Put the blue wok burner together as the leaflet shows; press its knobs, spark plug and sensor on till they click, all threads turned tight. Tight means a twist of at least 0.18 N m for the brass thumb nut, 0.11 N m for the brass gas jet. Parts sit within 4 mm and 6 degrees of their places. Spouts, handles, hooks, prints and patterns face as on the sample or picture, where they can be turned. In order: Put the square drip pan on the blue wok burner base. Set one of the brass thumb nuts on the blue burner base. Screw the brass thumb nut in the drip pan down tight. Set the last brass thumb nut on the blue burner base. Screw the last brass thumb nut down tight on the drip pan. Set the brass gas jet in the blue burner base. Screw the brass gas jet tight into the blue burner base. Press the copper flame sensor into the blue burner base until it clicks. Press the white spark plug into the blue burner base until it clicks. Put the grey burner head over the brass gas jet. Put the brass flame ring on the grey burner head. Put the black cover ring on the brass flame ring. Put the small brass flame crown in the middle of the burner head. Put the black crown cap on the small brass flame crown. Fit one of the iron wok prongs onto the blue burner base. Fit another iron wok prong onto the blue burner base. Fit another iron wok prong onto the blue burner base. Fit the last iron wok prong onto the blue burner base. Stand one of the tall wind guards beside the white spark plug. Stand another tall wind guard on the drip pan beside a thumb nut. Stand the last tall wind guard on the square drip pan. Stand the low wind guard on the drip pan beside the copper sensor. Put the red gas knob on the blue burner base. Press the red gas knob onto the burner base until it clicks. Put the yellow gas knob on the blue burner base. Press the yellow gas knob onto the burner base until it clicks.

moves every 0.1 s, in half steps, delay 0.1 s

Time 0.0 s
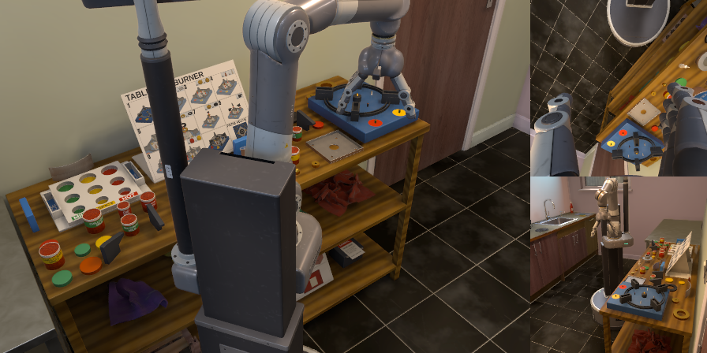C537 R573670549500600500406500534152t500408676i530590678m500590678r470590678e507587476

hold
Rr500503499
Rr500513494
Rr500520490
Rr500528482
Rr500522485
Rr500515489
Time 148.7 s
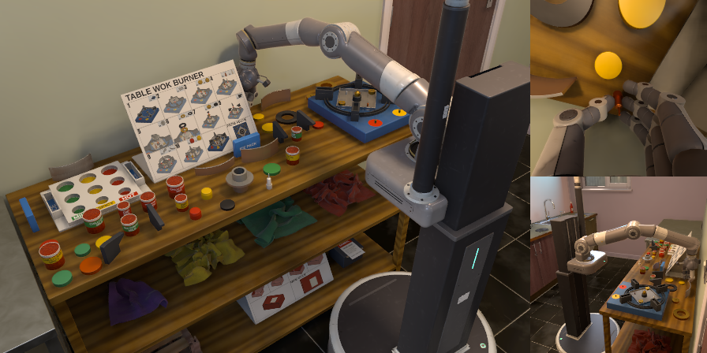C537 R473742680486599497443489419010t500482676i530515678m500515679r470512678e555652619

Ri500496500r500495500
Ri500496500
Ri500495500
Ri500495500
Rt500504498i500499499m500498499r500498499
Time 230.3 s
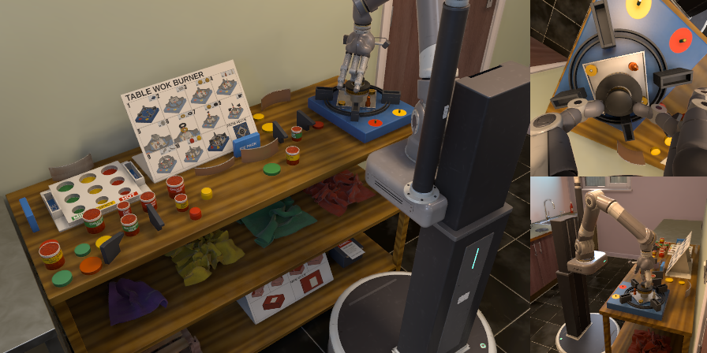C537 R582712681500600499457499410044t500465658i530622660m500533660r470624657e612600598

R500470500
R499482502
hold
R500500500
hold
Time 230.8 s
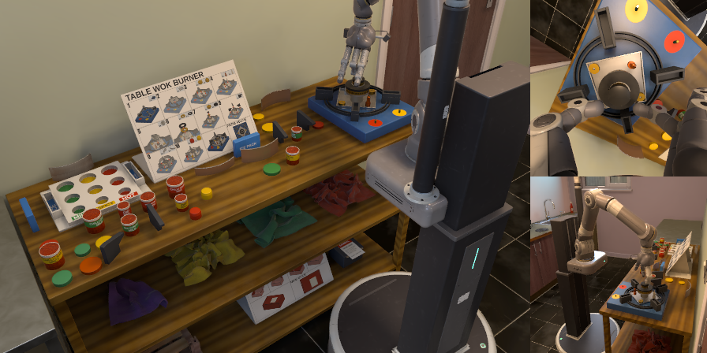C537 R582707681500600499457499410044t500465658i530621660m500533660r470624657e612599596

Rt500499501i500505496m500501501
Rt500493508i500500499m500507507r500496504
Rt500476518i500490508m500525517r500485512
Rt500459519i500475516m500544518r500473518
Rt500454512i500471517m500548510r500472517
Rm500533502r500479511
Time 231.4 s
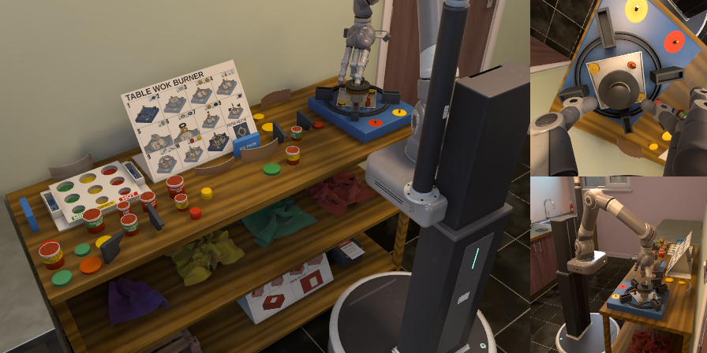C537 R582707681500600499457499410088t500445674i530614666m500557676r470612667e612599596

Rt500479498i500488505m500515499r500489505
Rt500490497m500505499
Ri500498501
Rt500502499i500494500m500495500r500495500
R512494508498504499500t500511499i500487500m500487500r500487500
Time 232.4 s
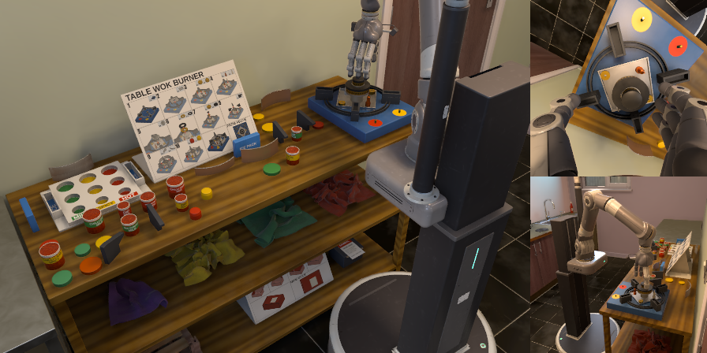C537 R591702687500600498450499413128t500422676i530573678m500573678r470574678e614600598

R547478531500510500500t500507500i500488500m500488500r500488500
R532484520500508500500t500508499i500488500m500488500r500488500
R514492510t500509499i500488500m500488500r500488500
Rt500509499i500488500m500488500r500488500
Rt500510500i500488500m500488500r500488500
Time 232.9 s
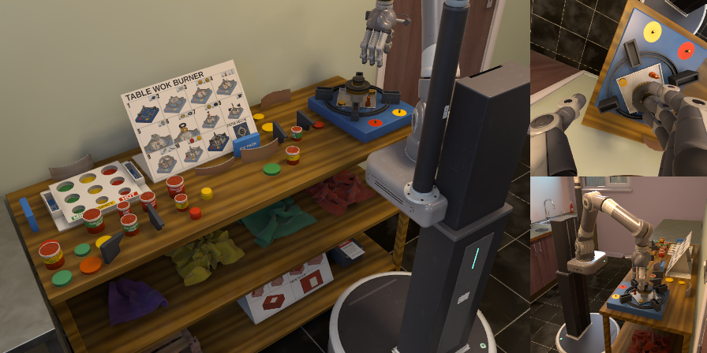C537 R602697694500600498443498418099t500432676i530555678m500555678r470556678e617602602

Rt500511500i500488500m500488500r500488500
R500500500t500511500i500488500m500488500r500488500
Rt500511500i500488500m500488500r500488500 B496500500
Rt500511500i500488500m500488500r500488500 B486500500
Rt500512500i500488500m500488500r500488500 B476500500
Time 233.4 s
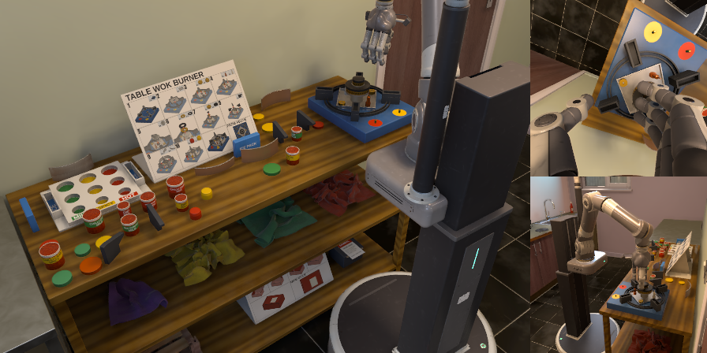C537 R602697694500600498443498418068t500446676i530538678m500538678r470538678e618602601

R504496495502500501500t500512500i500495500m500495500r500490500 B476500499
Rt500512500i500495500m500495500r500495500 B487500500
Rt500512500i500496500m500496500r500496500 B497500503
Rt500512500r500498500 B501500509
Rt500508500i500499500m500499500r500499500 B501500515
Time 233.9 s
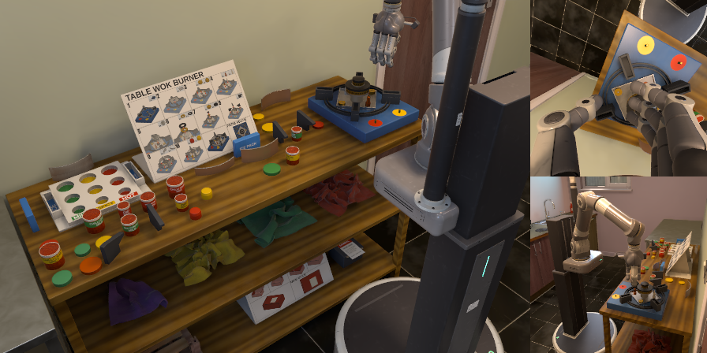C537 R607697686500600499443499418041t500462676i530526678m500527678r470526678e622601593

Rt500502499i500498499m500498499r500498499 B500500522
R498500499t500502500i500499500m500499500r500499500 B500500529
B500500535
R498500499t500506499i500498500m500498500r500498500 B500500541
R498500499t500509498i500496499m500496499r500496499 B500500547
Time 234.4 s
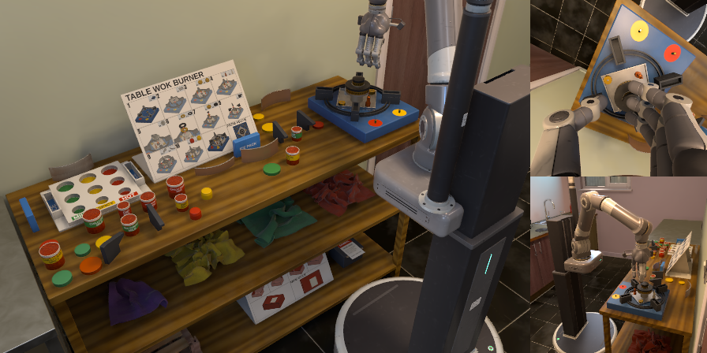C537 R592697684500600498451499413031t500469676i530524678m500524678r470524678e616601593

Rt500500501i500501500m500501500r500501500 B500500552
R498500499t500501501 B500500557
B500500561
B500500566
B500500570
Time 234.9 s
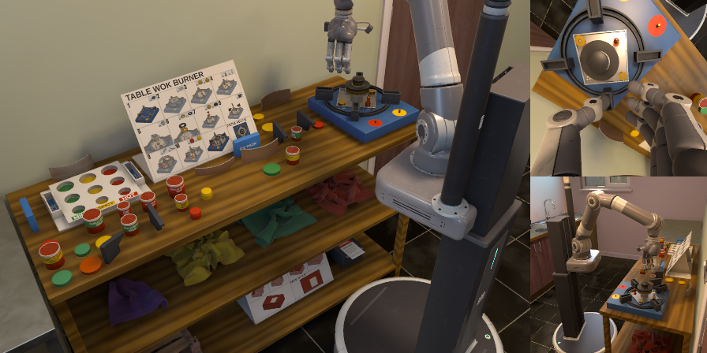C537 R561697673500600498470499405028t500473676i530524678m500524678r470524678e603601589

B500500573
B500500576
R498500499 B500500579
B500500581
B500500582
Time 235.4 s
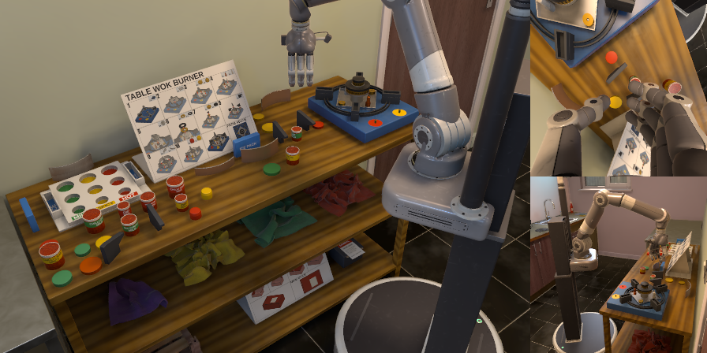C537 R523697648501600499498499400027t500474676i530524678m500524678r470524678e587601580

B500500584
B500500584
B500500584
B500500583
B500500582
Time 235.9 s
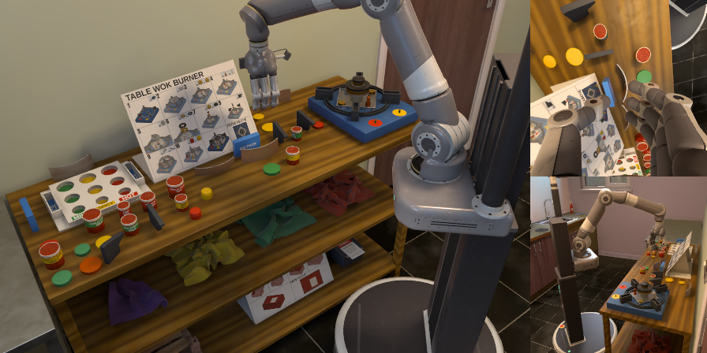C537 R491697609501600499530499405027t500474676i530524678m500524678r470524678e574601564

B500500580
B500500578
B500500575
B500500572
B500500568
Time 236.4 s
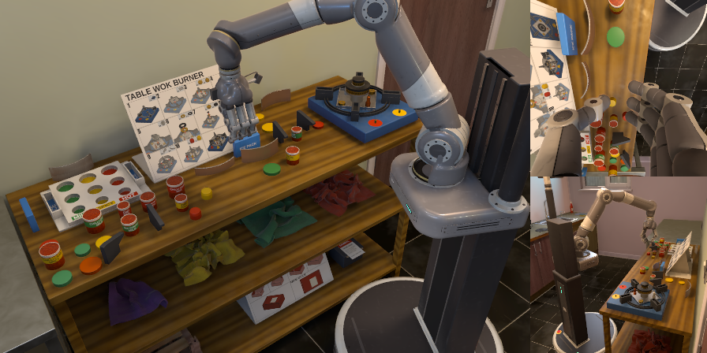C537 R474697564501600499557499418027t500474676i530524678m500524678r470524678e566601546

B500500564
R501500502 B500500560
B500500555
B500500549
B500500544
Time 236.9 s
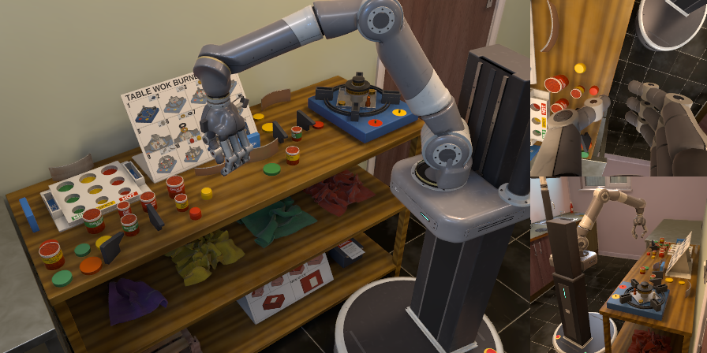C537 R470697526502600500575499434027t500474676i530524678m500524678r470524678e564601531

B500500538
B500500532
R499498502 B500500525
B500500519
R499500502 B500500513
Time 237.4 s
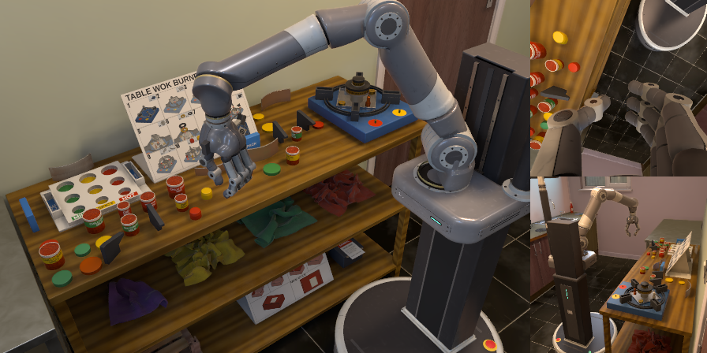C537 R472697505502600500583499445027t500474676i530524678m500524678r470524678e565601522

R499500502
B505500501
B516500500
B530500500
B542500499
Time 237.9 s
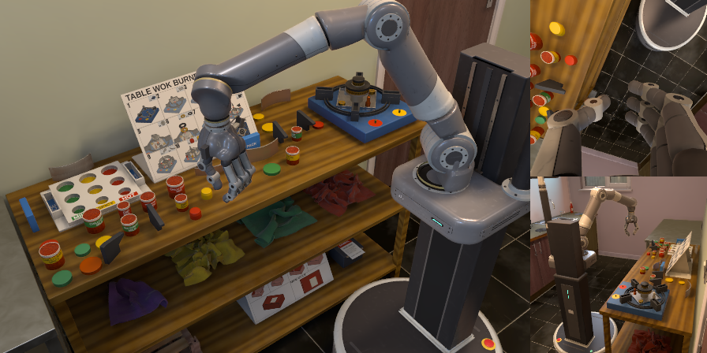C537 R471697500501600500585499447027t500474676i530524678m500524678r470524678e562601519

B552500499
B558500500
B559500500
B558500500
B553500500
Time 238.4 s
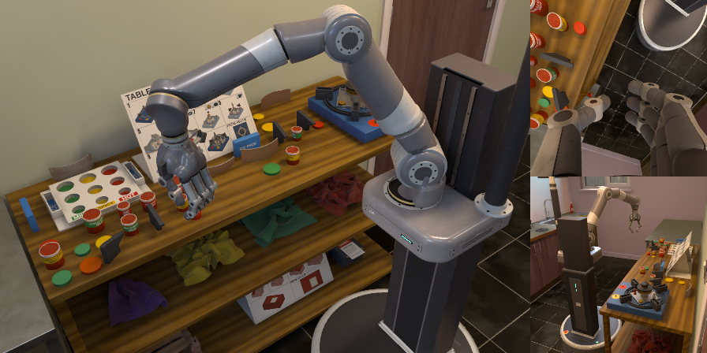C537 R446697484502600500585499447027t500474676i530524678m500524678r470524678e539601503

B544500500
B532500500
B519500500
R503498503
hold
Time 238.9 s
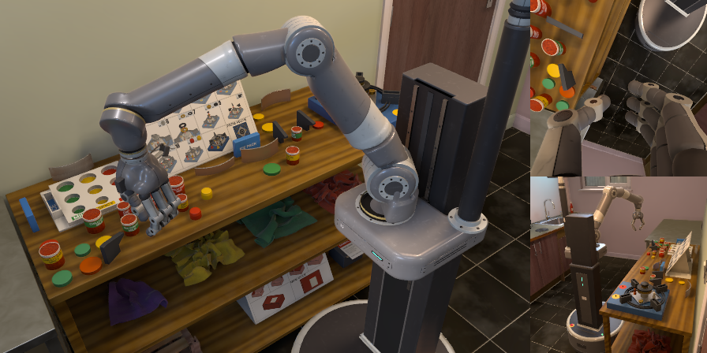C537 R429697472502600500585498447027t500474676i530524678m500524678r470524678e521601492

hold
hold
hold
hold
R485510508500498500500
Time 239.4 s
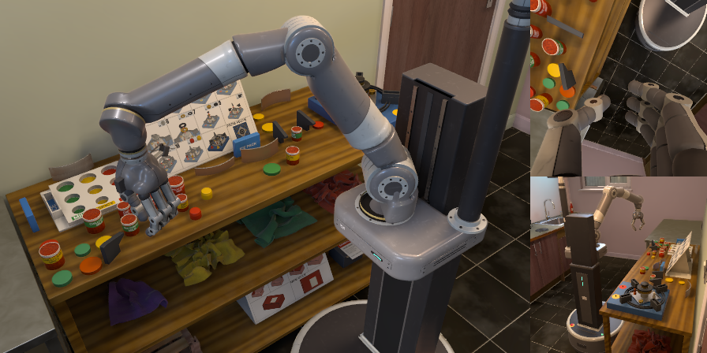C537 R429697472502600500585499447027t500474676i530524678m500524678r470524678e521601492

R466522517
R443536529499496498500
R429542539499494498500
R422548543499492498500
R421550541498492499500
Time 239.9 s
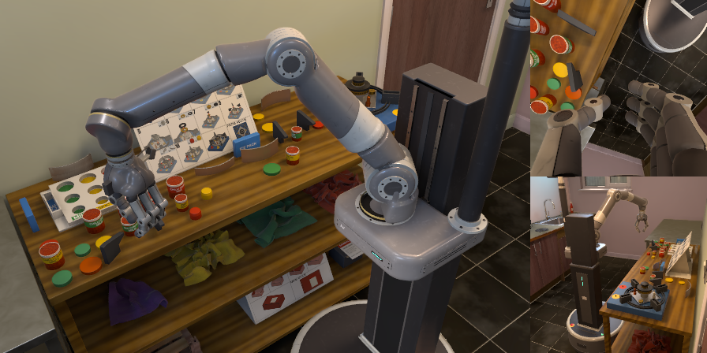C537 R420703477503600500586497449027t500474676i530524678m500524678r470524678e510609494

R426548538498494499500
R431542535498494499500e436578537
R445534529498494501500e451570552
R459526523e467556546
R471520512499498502500e471554539
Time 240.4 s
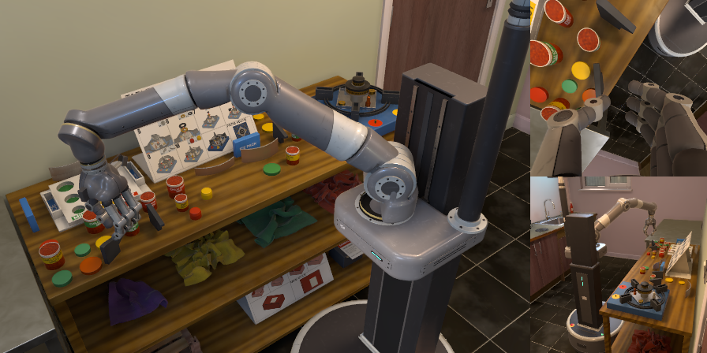C537 R399716489506600498589494455027t500474676i530524678m500524678r470524678e492630502

R474520509500496500500e473558540
R473524515e473566540
R476528516e476564537
R483528509e482554526
R491516503e491530514
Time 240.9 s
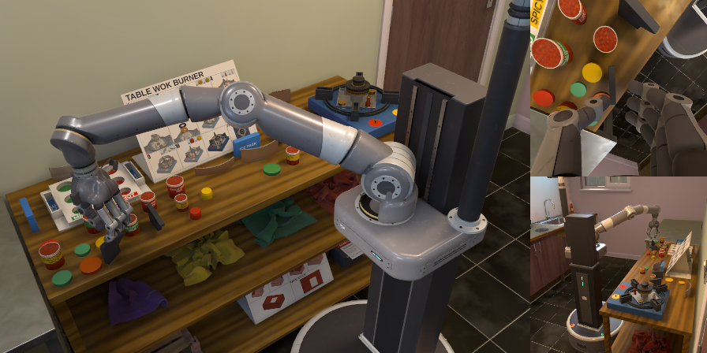C537 R392723493506600497590493457027t500474676i530524678m500524678r470524678e484647512

hold
hold
hold
R502508501500496500500e494522519
R501510502500494500500e496534528
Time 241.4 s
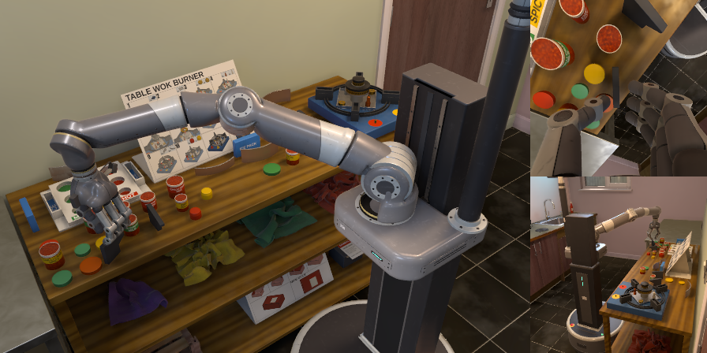C537 R390725493506600497590494457027t500474676i530524678m500524678r470524678e483651514

Re497522518
R500500500
hold
hold
hold
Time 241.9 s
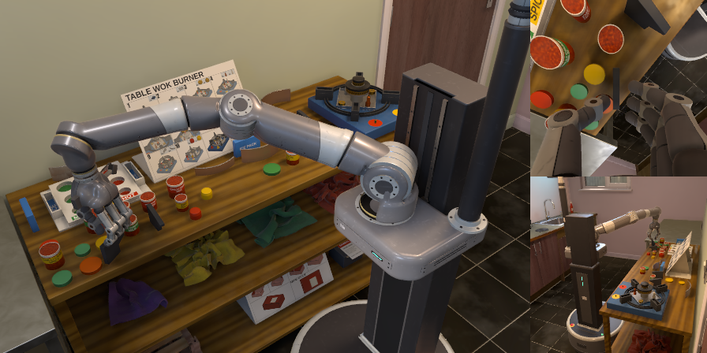C537 R390726494506600498591494460027t500474676i530524678m500524678r470524678e483656518

hold
Re502490494
hold
hold
hold
